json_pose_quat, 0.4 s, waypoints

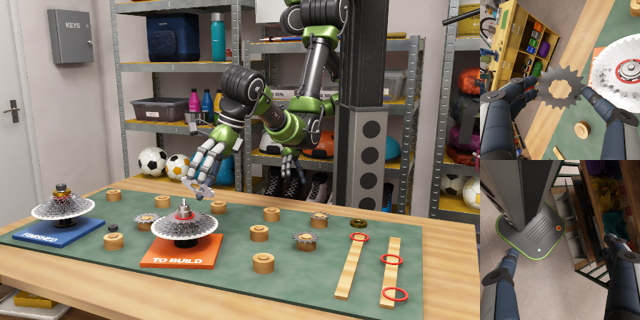R 92 -142 844, -4 56 -82, 63 66 42, 126, tips 0 -75 146, 12 74 147, -12 74 147. L 458 691 1088, 46 59 -67, -5 -73 -68, 69, tips 0 44 146, 12 -43 147, -12 -43 147. Base. Camera 427 1541 1352, -6 -97 -24, -100 7 -2
{"right": {"position": [0.092, -0.142, 0.844], "rotation": [0.118, -0.314, -0.902, -0.272], "gripper": 0.126, "thumb": [0.000, -0.075, 0.146], "index": [0.012, 0.074, 0.147], "middle": [-0.012, 0.074, 0.147]}, "left": {"position": [0.458, 0.691, 1.088], "rotation": [0.349, -0.906, 0.107, -0.213], "gripper": 0.069, "thumb": [0.000, 0.044, 0.146], "index": [0.012, -0.043, 0.147], "middle": [-0.012, -0.043, 0.147]}, "base": [0.000, 0.000, 0.000]}

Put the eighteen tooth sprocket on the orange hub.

{"right": {"position": [0.091, -0.142, 0.844]}, "left": {"position": [0.504, 0.679, 1.093], "rotation": [0.389, -0.812, 0.380, -0.211], "gripper": 0.055, "thumb": [0.000, 0.038, 0.146], "index": [0.012, -0.038, 0.147], "middle": [-0.012, -0.038, 0.147]}}
